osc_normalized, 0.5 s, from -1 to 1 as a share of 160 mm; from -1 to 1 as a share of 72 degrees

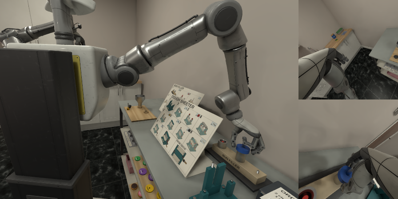R 64 -783 121, 0 1 -100, -51 -86 0, 58, tips 13 14 134, 26 87 135, 7 87 135, -11 43 71. L 591 248 522, 0 0 -100, -100 0 0, 104, tips 9 10 133, 25 -112 135, 7 -113 135, -11 -113 131. Base. Camera -494 -376 491, 96 6 -29, 7 -100 4

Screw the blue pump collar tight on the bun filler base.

[0.003, -0.002, -0.002, 0.001, 0.002, 0.000, -0.10, 0.001, 0.008, 0.000, 0.000, 0.000, 0.000, 0.000, 0.000, 0.000, 0.000, 0.000, 0.000, 0.001, -0.001, 0.000, 0.000, 0.000, 0.000, -1.00, 0.000, 0.000, 0.000, 0.000, 0.000, 0.000, 0.000, 0.000, 0.000, 0.000, 0.000, 0.000, 0.000, 0.000, 0.000]
